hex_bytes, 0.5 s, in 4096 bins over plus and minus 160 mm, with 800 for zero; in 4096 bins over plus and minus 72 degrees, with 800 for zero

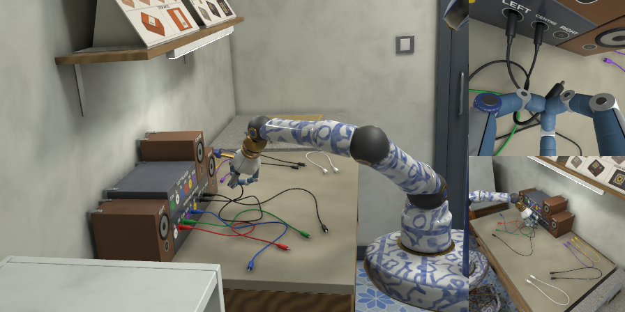R -44 595 1590, -34 81 48, 53 -26 81, 1, tips 0 -9 133, 5 3 130, -7 6 134. Base. Camera 687, -3 30 95, 100 8 0

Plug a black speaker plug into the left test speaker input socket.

6951EC53D8FA8A76C8FFF8007F480E81880C80D7E681981C800800800
